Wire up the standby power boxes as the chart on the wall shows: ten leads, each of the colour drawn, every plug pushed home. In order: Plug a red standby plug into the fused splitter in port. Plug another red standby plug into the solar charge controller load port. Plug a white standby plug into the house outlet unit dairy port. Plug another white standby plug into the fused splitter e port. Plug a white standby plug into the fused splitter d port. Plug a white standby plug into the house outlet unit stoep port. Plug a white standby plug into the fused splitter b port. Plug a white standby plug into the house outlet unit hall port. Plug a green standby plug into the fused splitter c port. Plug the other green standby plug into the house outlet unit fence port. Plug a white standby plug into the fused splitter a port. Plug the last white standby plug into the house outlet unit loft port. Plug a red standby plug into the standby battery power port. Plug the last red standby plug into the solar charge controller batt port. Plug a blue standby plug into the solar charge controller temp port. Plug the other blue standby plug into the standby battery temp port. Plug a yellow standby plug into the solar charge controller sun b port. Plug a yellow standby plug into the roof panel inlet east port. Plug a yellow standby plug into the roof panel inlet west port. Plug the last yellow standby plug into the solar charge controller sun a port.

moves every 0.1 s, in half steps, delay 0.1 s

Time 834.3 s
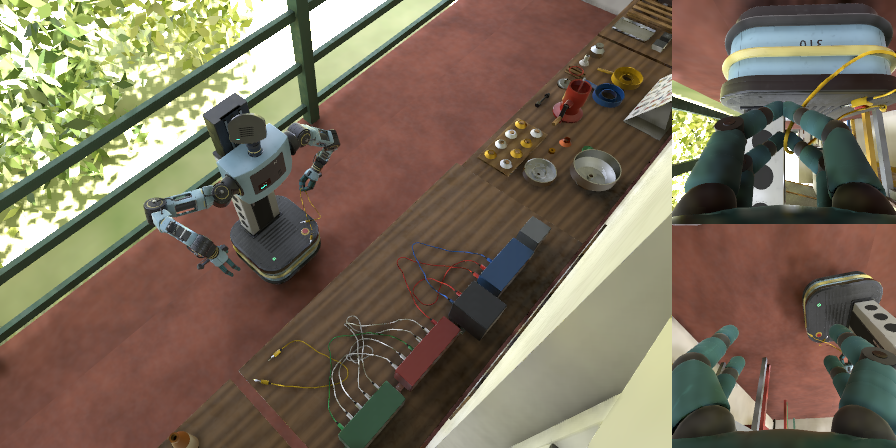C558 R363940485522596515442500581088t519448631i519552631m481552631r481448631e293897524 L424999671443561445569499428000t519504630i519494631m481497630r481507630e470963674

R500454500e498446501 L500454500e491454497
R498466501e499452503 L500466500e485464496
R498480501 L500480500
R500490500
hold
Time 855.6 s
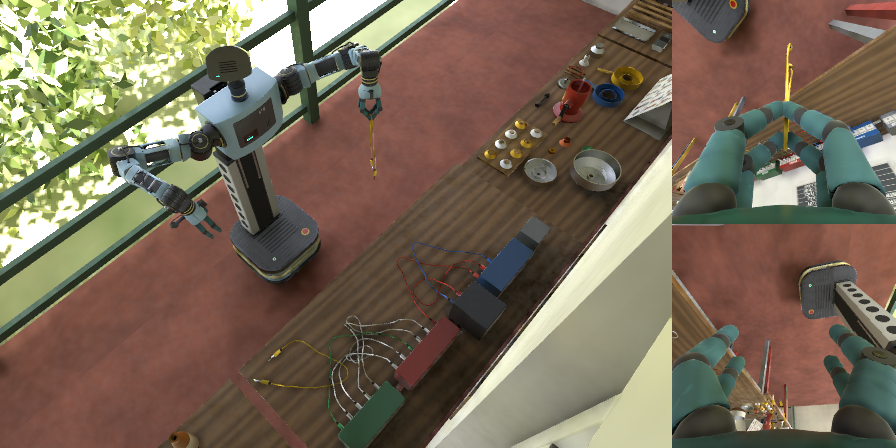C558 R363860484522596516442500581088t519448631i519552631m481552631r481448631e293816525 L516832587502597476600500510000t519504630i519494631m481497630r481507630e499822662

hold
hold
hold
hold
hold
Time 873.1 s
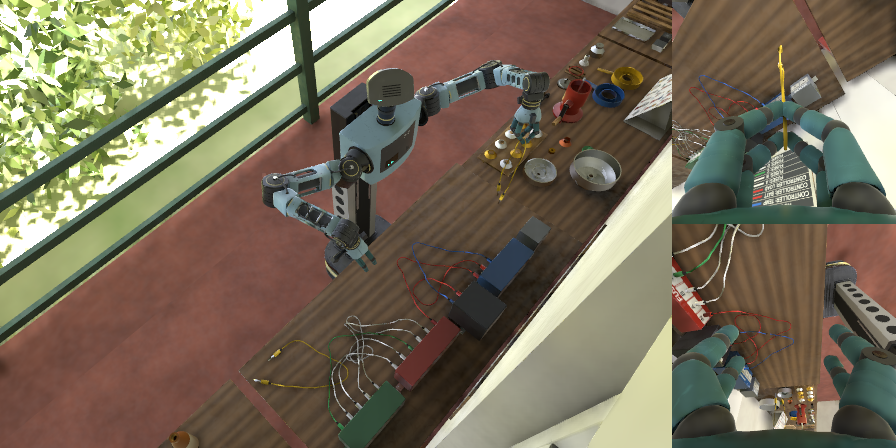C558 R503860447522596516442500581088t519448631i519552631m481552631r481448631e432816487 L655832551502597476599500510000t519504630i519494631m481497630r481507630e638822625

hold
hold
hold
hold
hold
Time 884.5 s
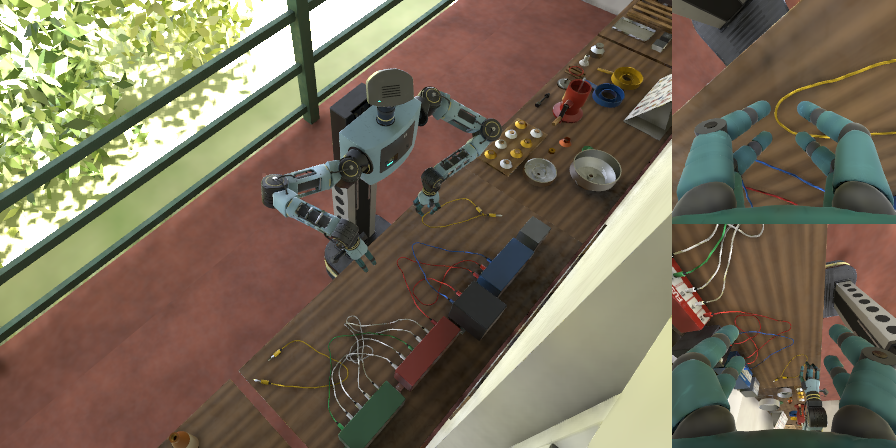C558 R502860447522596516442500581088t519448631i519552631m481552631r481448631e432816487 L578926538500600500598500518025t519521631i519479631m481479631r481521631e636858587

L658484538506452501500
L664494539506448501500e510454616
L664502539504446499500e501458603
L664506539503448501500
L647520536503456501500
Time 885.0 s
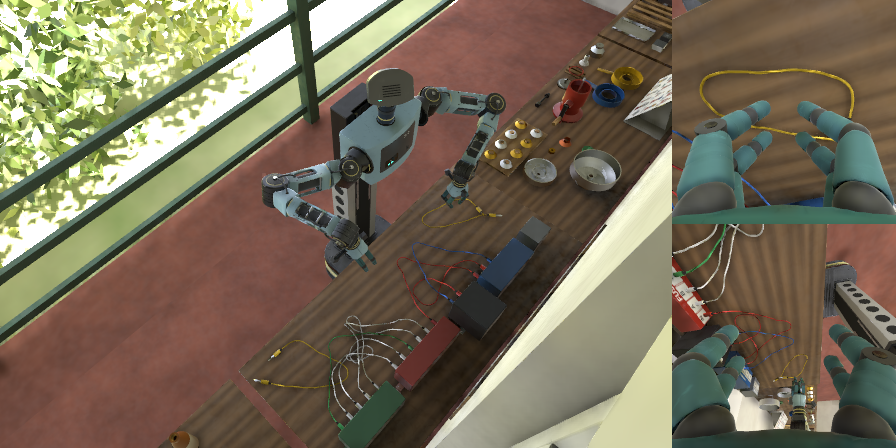C558 R503860447522596516442500581088t519448631i519552631m481552631r481448631e432816487 L606921544498600503589501545025t519521631i519479631m481479631r481521631e640848611

L619540531503468501500
L585550522502480499500
L552550513
L527538508
L511522505
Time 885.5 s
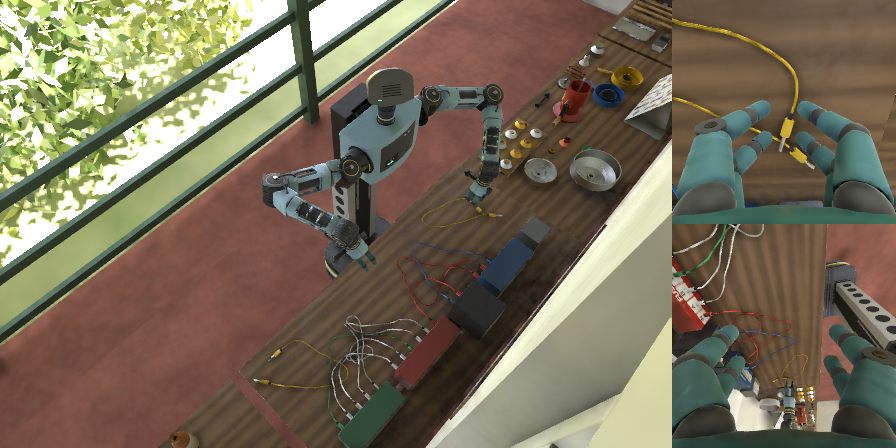C558 R503860447522596516442500581088t519448631i519552631m481552631r481448631e432816487 L632929550496600504575500566025t519521631i519479631m481479631r481521631e639847619

hold
hold
hold
L502506503500508500500
L502514503500514500500
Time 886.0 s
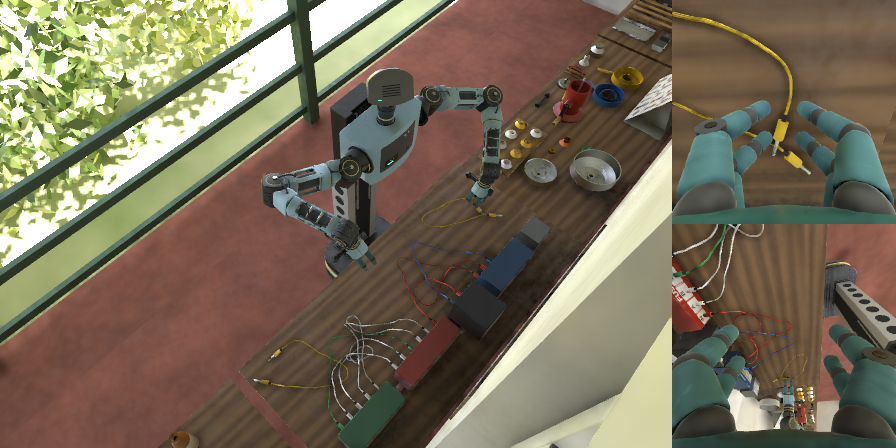C558 R503860447522596516442500581088t519448631i519552631m481552631r481448631e432816487 L634932550497600504575500566025t519521631i519479631m481479631r481521631e639848619

L503520505500524500500
L503522505500530500500
L502524503500534500500
L501524504500534500500
L499524503500526500500
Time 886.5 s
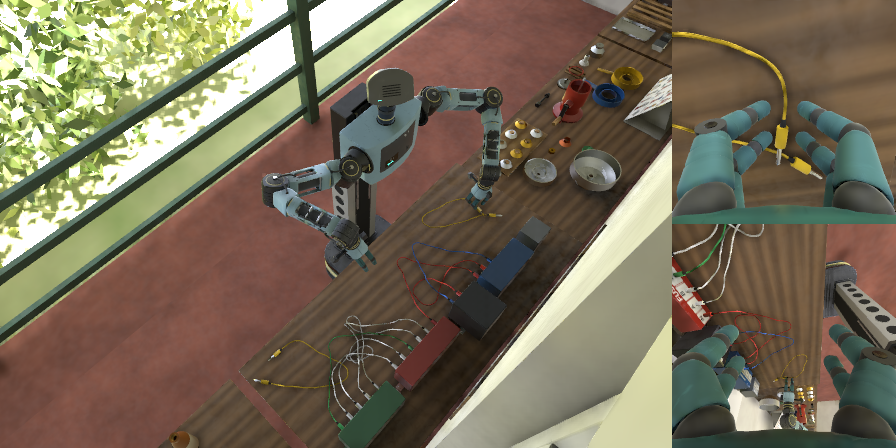C558 R503860447522596516442500581088t519448631i519552631m481552631r481448631e432816487 L634936551497600505586500552025t519521631i519479631m481479631r481521631e639849618

L499524503500516500500
L499520503
L499514503
hold
hold
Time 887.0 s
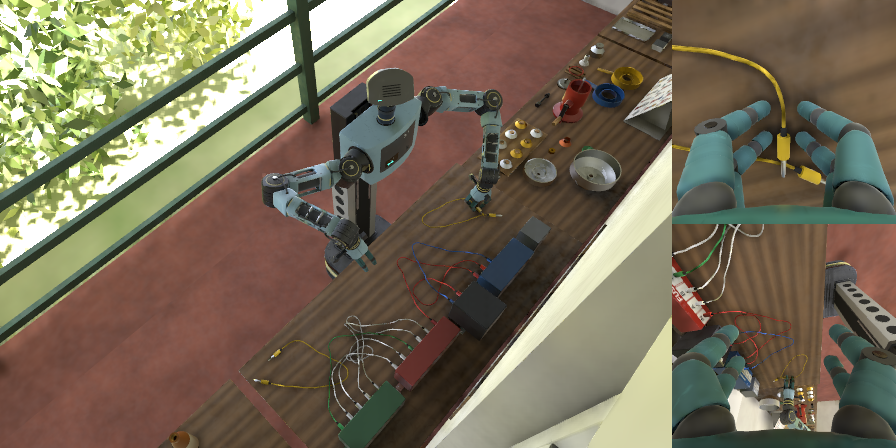C558 R503860447522596516442500581088t519448631i519552631m481552631r481448631e432816487 L634940551498600505590500543025t519521631i519479631m481480631r481521631e639851616

hold
L501502502500500500500m500499500
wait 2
L498502501t500495500i500505500m500505500r500495500
hold
Lt500495500i500505500r500495500
L499502503500500500500t500495500i500505500m500505500r500495500
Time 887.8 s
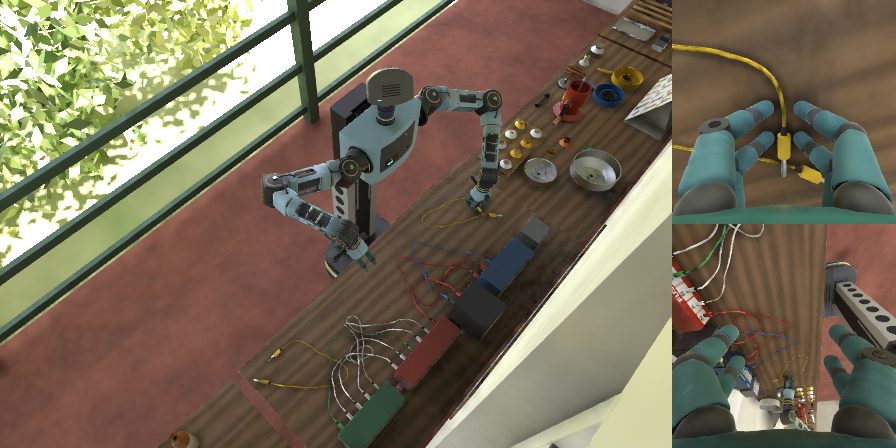C558 R503860447522596516442500581088t519448631i519552631m481552631r481448631e432816487 L634940551498600505590500543017t519516631i519483631m481482631r481518631e639851616

Lt500495500i500505500m500505500r500495500
Lt500495500i500505500m500505500r500495500
Lt500495500i500505500m500505500r500495500
Lt500495500i500505500m500500499r500500499
Lt500495500i500505500m500500499r500500499
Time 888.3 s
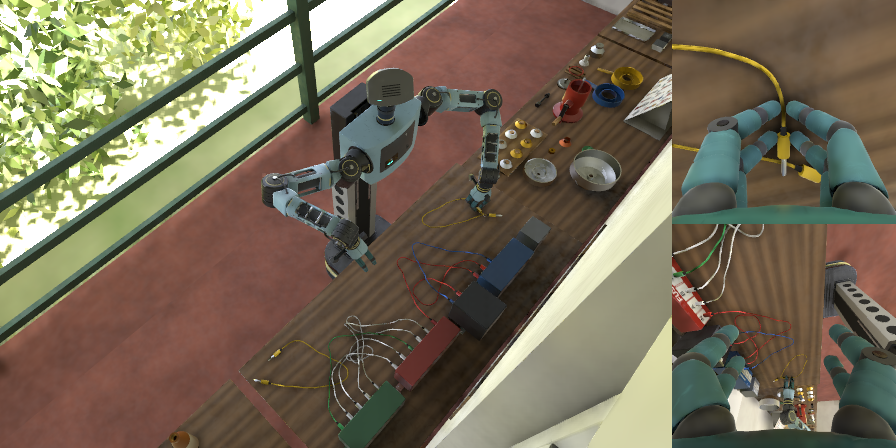C558 R503860447522596516442500581088t519448631i519552631m481552631r481448631e432816487 L634940550498600504590500543003t519509631i519490631m481486632r481514632e639851617

Lt500496500i500505500
Lt500495500i500505500
Lt500494499i500506499m500499500r500501500
Lt500494499i500507499
Lt500494497i500509496m500505499r500495499
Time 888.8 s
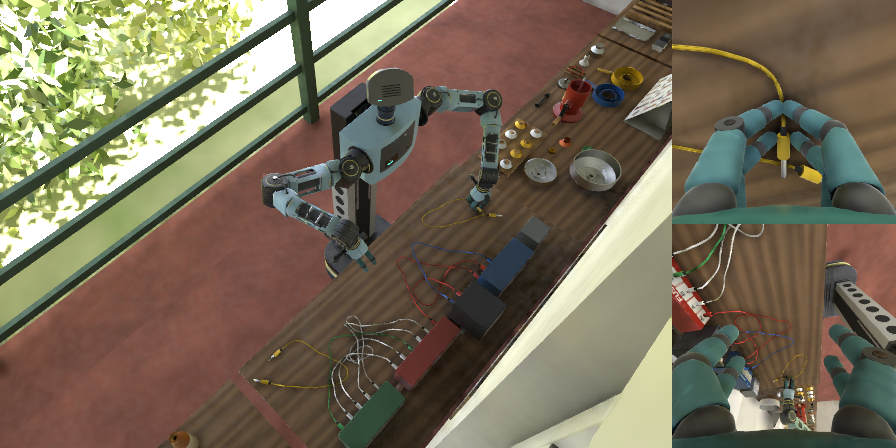C558 R503860447522596516442500581088t519448631i519552631m481552631r481448631e432816487 L634940551498600504590500543000t519505632i519492633m481485631r481515631e638851617

Lt500486492i500521489m500518493r500482493
Lt500479487i500531479m500528485r500472485
Lt500478486i500534477m500530483r500471483
Li500533477
hold
L499500503
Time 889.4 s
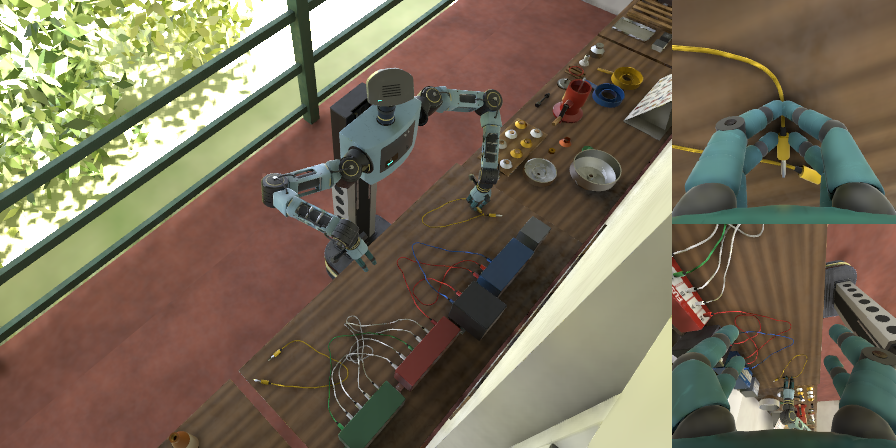C558 R503860447522596516442500581088t519448631i519552631m481552631r481448631e432816487 L634940551498600505590500543000t519503631i519493632m481487630r481512630e639851616

L499498503
L499488503
L497474499
L494456487
L487442470500498500500e509480482
L478440442501492502500
L469448417504486502500
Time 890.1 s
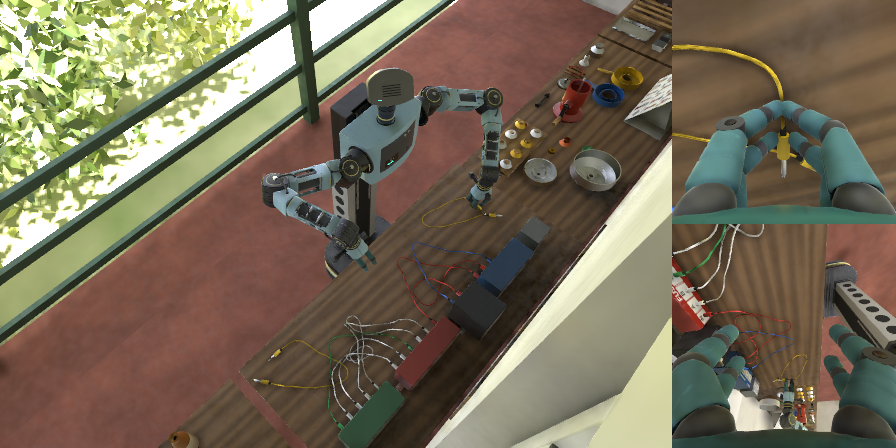C558 R503860447522596516442500581088t519448631i519552631m481552631r481448631e432816487 L634934549498600505590500543000t519503631i519493632m481487630r481512630e639849616

L464458399508478504500
L464468389508472504500
L468476384509470506500
L473484381506468506500
L483492379506470506500
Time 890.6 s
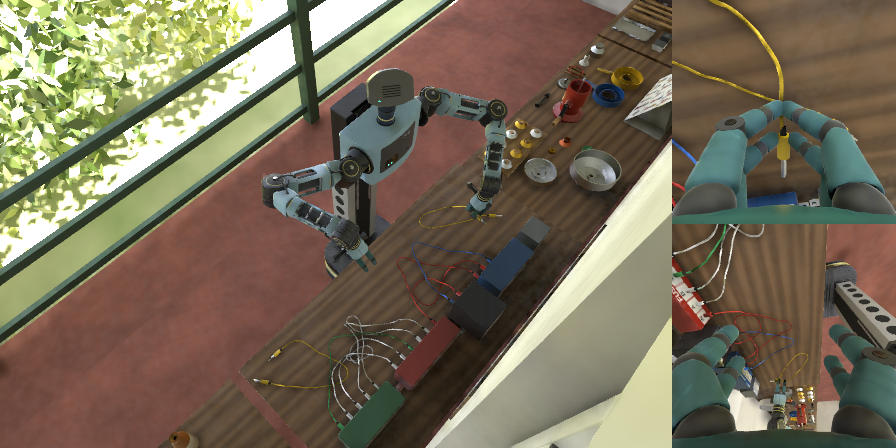C558 R503860447522596516442500581088t519448631i519552631m481552631r481448631e432816487 L627926529494599509583500556000t519503631i519493632m481487630r481512630e640850597

L495500381506472506500
L510514390503478505500
L522524401
L531530424
L533530444
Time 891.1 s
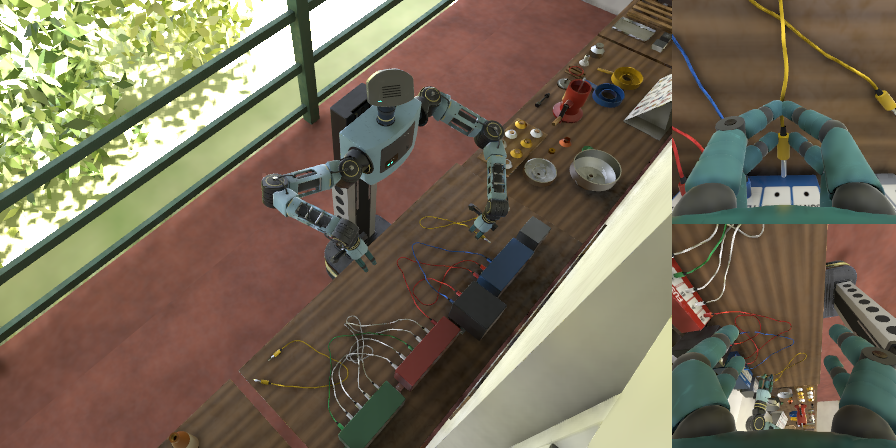C558 R503860447522596516442500581088t519448631i519552631m481552631r481448631e432816487 L627927505488598512571500570000t519503631i519493632m481487630r481512630e632854573

L530526465498498497500
L523520480
L513512491
L508506497
hold
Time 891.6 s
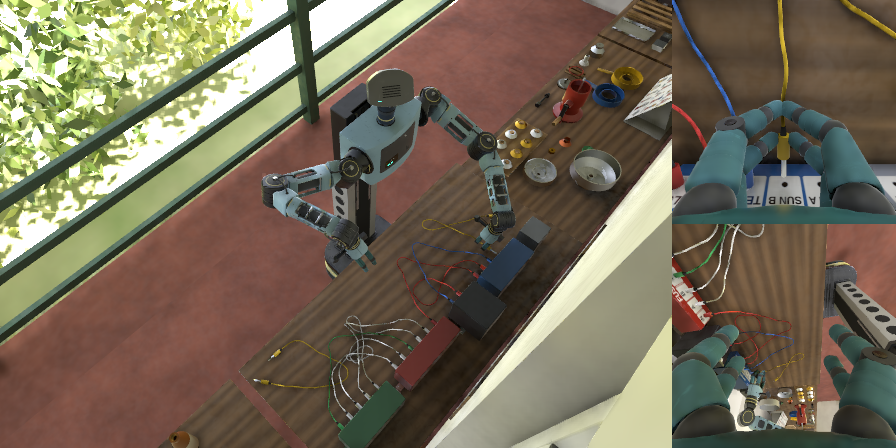C558 R503860447522596516442500581088t519448631i519552631m481552631r481448631e432816488 L632932497488599512570500571000t519503631i519493632m481487630r481512630e625856563

hold
hold
hold
hold
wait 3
L506496498502500503500
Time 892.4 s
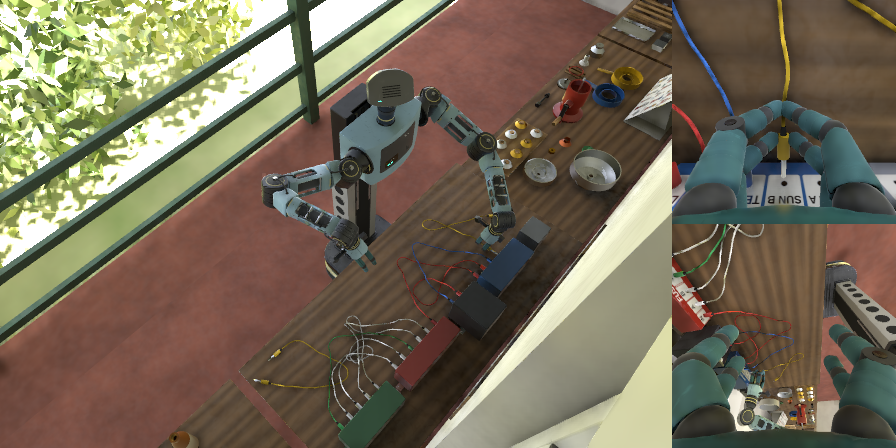C558 R503860447522596516442500581088t519448631i519552631m481552631r481448631e432816487 L632932497489599512570500571000t519503631i519493632m481487630r481512630e625856563

L509494496503500505500
L511494495503500505500
L509496496
L507498496
L508498494
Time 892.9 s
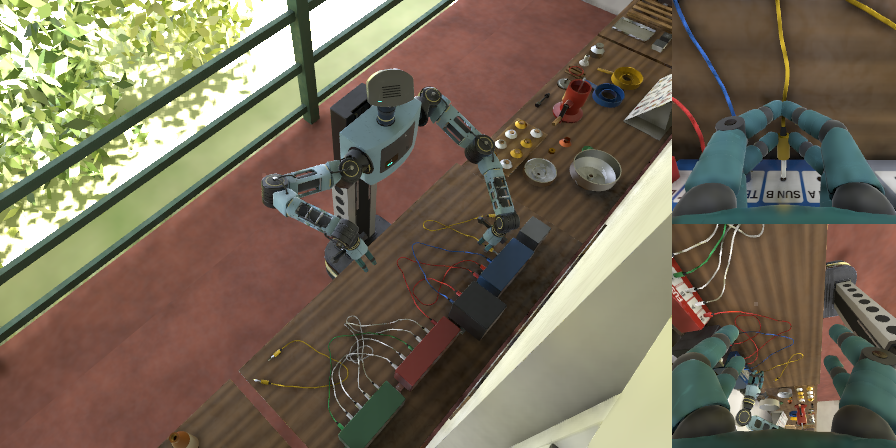C558 R503860447522596516442500581088t519448631i519552631m481552631r481448631e432816487 L634931495486598514570500571000t519503631i519493632m481487630r481512630e622855559

L509498492
L512498489
L514498488
L515498490
hold
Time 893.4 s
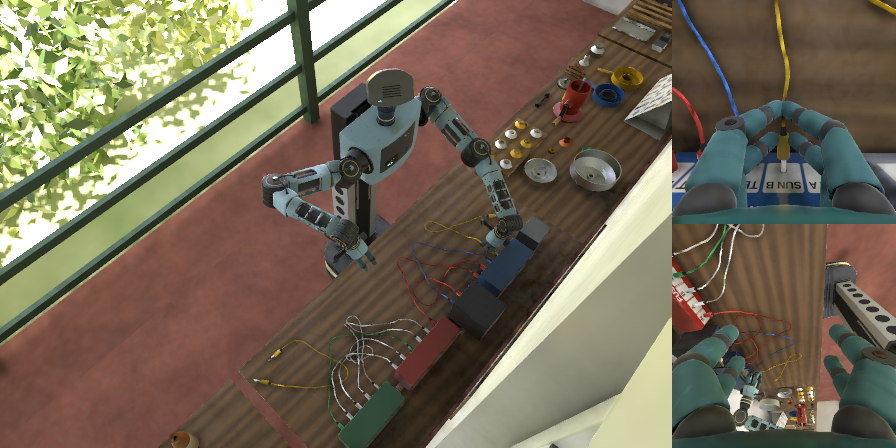C558 R503860447522596516442500581088t519448631i519552631m481552631r481448631e432816487 L636931493486598514570500571000t519503631i519493632m481487630r481512630e618855555

L508498497
hold
hold
hold
hold
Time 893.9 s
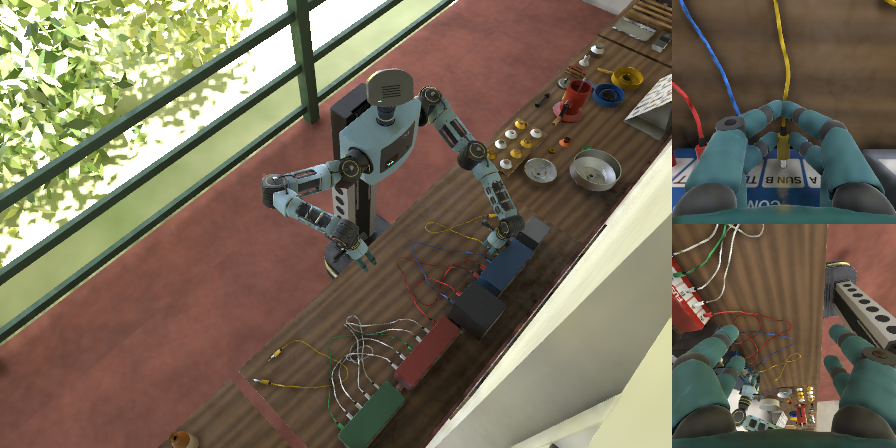C558 R503860447522596516442500581088t519448631i519552631m481552631r481448631e432816487 L637931492486598514570500571000t519503631i519493632m481487630r481512630e613855551

Lt500482489i500530480m500526485r500474485
Lt500495495i500515490m500515493r500486493
Lt500509499i500496497m500501499r500500499
Lt500514501i500489500m500495501r500506501
Lt500511501i500489501m500495501
Lm500496501r500505501
Lt500502500m500498500r500502500
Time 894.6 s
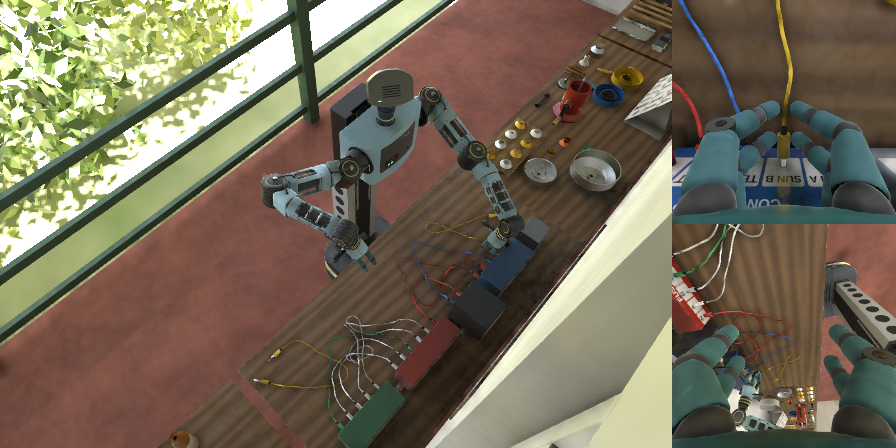C558 R503860447522596516442500581088t519448631i519552631m481552631r481448631e432816487 L637931492486598513570500571013t519515631i519486631m481484631r481516631e613854551

hold
hold
hold
L499500503497500495500m500501500
L501502504489500488500
L497504507482500481500e574498571
